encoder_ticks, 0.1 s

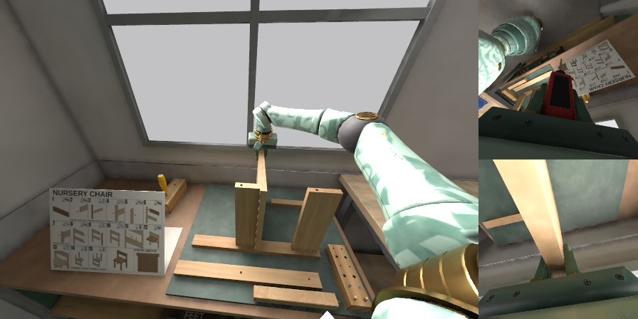R joints 107 49 -108 66 -117 91 -154, 602 -438 286, 18 -13 -97, 59 81 0, 20. L joints 116 53 -72 90 -122 143 93, 451 280 526, 6 -27 -96, 98 20 0, 42. Torso joints 367. Base. Head -31 32. Camera 133 -46 656, 73 -44 -53, -51 -86 0
3263,2603,819,2797,719,3084,300,20,3372,2655,1227,3070,664,3674,3105,42,367,0,0,2048,1696,2413

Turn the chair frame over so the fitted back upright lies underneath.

3236,2606,825,2800,697,3027,345,0,3375,2655,1227,3069,664,3677,3104,32,367,0,0,2048,1697,2413
